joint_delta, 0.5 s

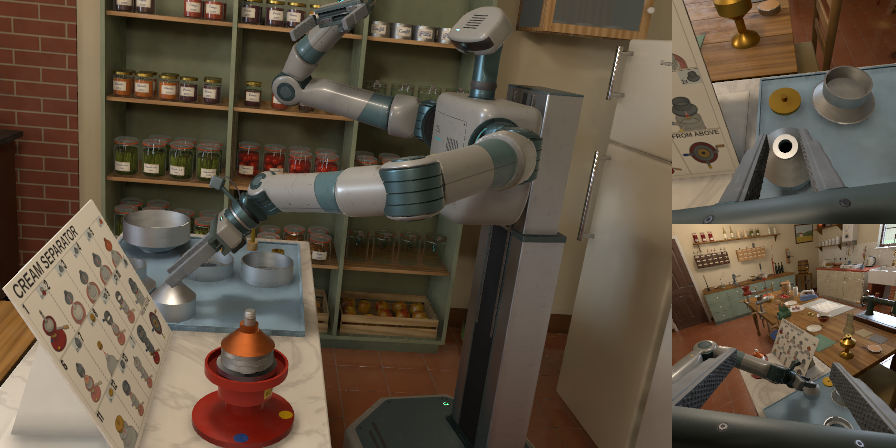R joints 94 30 -23 130 -94 91 61, 464 -53 598, 55 77 -32, 73 -63 -27, 128. L joints 89 44 -103 102 -138 55 73, 784 233 93, 70 -7 -71, -10 -100 0, 42. Torso joints 641. Base. Camera 801 1526 601, -25 -93 -28, -97 23 9

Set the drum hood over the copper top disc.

R500500500500500500501500 L524506508510531514482458 B500500500
